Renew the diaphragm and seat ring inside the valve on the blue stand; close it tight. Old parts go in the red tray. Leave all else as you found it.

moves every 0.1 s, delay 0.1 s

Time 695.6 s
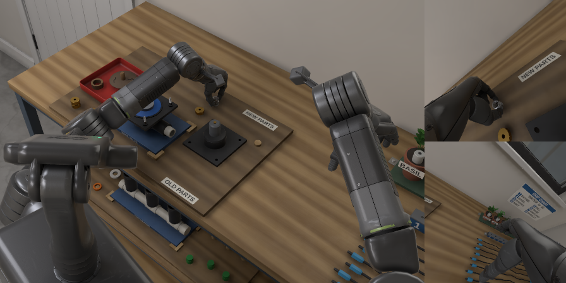C546 R569681420500600500577500564096t515488623i521606624m504606625r487607622l472604602e565665333 L504755538500600500435499424006t515468625i515437626m506457572r490460563l479461557e427727475

L496480497m500500497l501499498
L489467494m500500497r500500497l500500498
L478460489m500500497l500500498
L467460484m500500497r500499497l500500498
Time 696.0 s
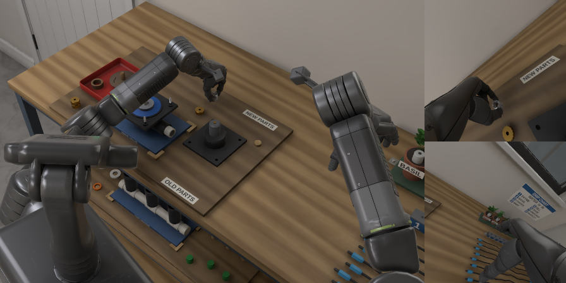C546 R569681420500600500577500564096t515488623i521606624m504606625r487607622l472604602e565665333 L503749538500600500435500424007t515468625i515437626m506457568r490460560l479460555e426725476

L459465480
L454468478t501491497m500500497r500499498l500499498e454490501
L452473476
L450476476
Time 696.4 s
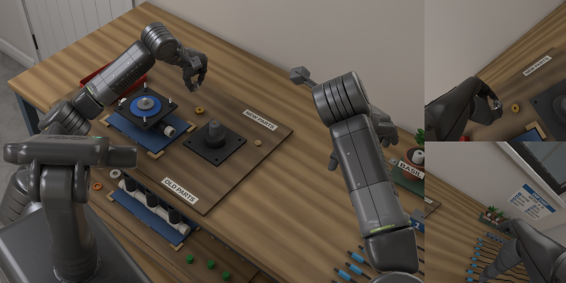C546 R569681420500600500577500564096t515488623i521606624m504606625r487607622l472604602e565665333 L486734530500600500435500424006t515468624i515437626m506456564r490459557l479459552e406720477

L449480475499499500500m500499499r500499499l500499499
L448483475
L452489477
L462496482r499498499
